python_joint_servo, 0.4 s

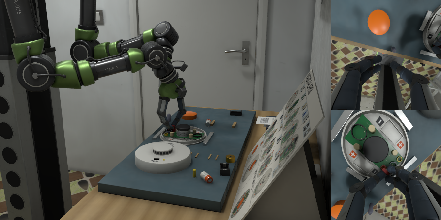R joints -34 0 102 6 -67 164, 437 22 59, -1 -11 -99, -66 -75 9, 0, tips 0 -9 146, 12 11 147, -12 5 145. L joints 1 -16 123 40 -98 108, 366 156 107, 0 0 -100, 17 -98 0, 17, tips 0 18 146, 12 -17 146, -12 -17 147. Torso joints 761. Base. Camera 798 -1022 431, -33 90 -28, 94 33 -3
right.servo_j([-0.601, -0.006, 1.772, 0.102, -1.166, 2.857])
right.gripper.move(0.000)
right.move_thumb(0.000, -0.009, 0.146)
right.move_index(0.012, 0.011, 0.147)
right.move_middle(-0.012, 0.005, 0.145)
left.servo_j([0.017, -0.274, 2.154, 0.697, -1.708, 1.891])
left.gripper.move(0.017)
left.move_thumb(0.000, 0.018, 0.146)
left.move_index(0.012, -0.017, 0.146)
left.move_middle(-0.012, -0.017, 0.147)
torso.move(0.761)
base.move(0.000, 0.000, 0.000)

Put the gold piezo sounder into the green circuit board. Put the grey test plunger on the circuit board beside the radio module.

right.gripper.move(0.013)
right.move_thumb(0.000, -0.016, 0.146)
right.move_index(0.012, 0.014, 0.147)
right.move_middle(-0.012, 0.013, 0.146)
left.move_thumb(0.000, 0.018, 0.145)
